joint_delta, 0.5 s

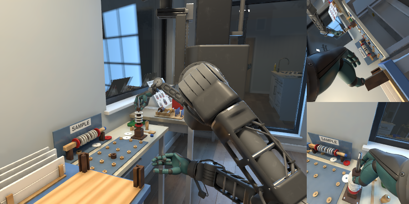R joints -18 37 51 106 72 -81 -1, 388 -570 205, 14 42 -90, 96 -26 3, 14, tips 16 28 124, 16 69 125, 6 44 63, -10 43 56. L joints -44 35 -57 125 -126 -45 21, 188 42 129, 97 23 -2, -23 97 -1, 45, tips 15 -17 124, 24 -77 126, 7 -77 125, -10 -40 66. Torso joints 372. Base. Camera 90 781 557, 14 -97 -22, -99 -15 0

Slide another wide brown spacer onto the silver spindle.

R498494496498496507494486t500503500i500496499m500500500r500500500 L500500500500500500500499t500500500i500500500m500500500r500500500
